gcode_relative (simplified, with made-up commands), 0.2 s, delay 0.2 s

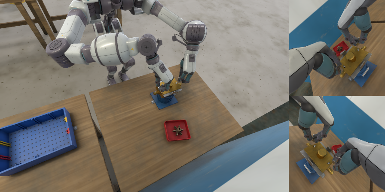R 859 -39 196, 0 0 -100, 95 32 0, 4, tips 21 43 153, 34 68 155, 9 67 154. L 862 109 196, 1 1 -100, -91 43 0, 4, tips 21 -44 153, 34 -67 155, 9 -69 154. Base. Camera 1182 -387 823, -41 32 -85, 47 88 10

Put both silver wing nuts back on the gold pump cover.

T1 G91 G1 X-0.1 Y2.7 Z-1.0 A0.0 B0.0 C0.0 S0.0
T1 M100 (thumb) -0.5 -3.0 1.0
T1 M100 (index) 0.6 1.4 0.5
T1 M100 (middle) 0.0 0.9 -0.1
T2 G91 G1 X-0.6 Y-3.2 Z-0.8 A-0.2 B0.0 C0.0 S0.0
T2 M100 (thumb) 0.0 1.0 0.5
